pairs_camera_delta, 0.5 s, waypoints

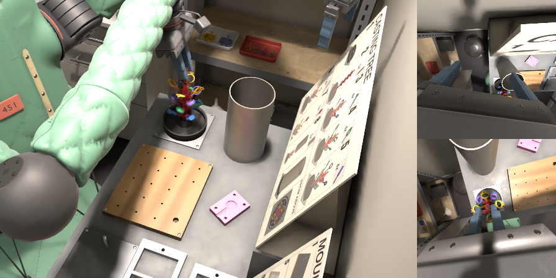R -53 -156 1063, 20 70 69, -34 71 -62, 21. L 267 -231 974, -5 65 76, -58 60 -55, 110. Camera 899, 5 -65 -76

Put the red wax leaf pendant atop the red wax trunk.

R: position x=-1 y=+4 z=+5 rotation rx=+0.7 ry=-0.2 rz=-0.4 grip=-1 | L: position x=+0 y=+0 z=+0 rotation rx=+0.0 ry=+0.1 rz=+0.0
